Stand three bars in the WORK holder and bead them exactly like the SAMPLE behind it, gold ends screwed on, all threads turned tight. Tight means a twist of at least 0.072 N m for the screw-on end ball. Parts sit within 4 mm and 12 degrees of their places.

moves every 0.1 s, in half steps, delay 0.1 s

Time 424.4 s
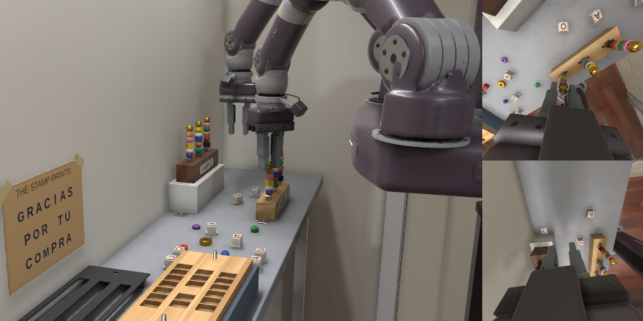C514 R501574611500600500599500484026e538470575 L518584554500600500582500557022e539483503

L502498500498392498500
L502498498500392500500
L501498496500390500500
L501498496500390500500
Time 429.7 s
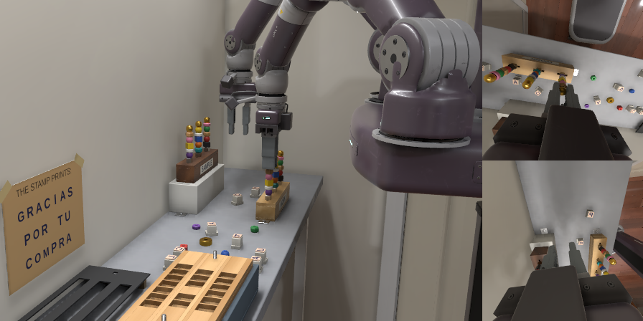C514 R501574611500600500599500484026e538470575 L518584554500600500474500403015e539483503

L502498498500496500500
hold
hold
hold
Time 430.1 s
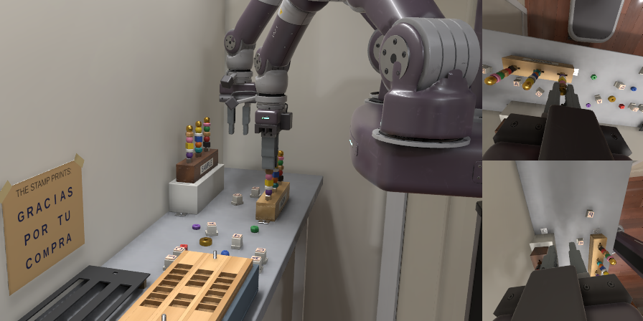C514 R501575611500600500599500484026e538470575 L518584554500600499472499404015e539483503

hold
L502498498500500500512
hold
hold
hold
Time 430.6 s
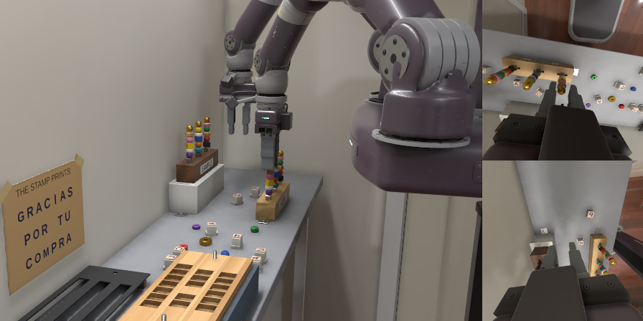C514 R501574611500600500599500484026e538470575 L518584554500600499472499404027e539483503

hold
hold
L502478498
L503454493500500500534
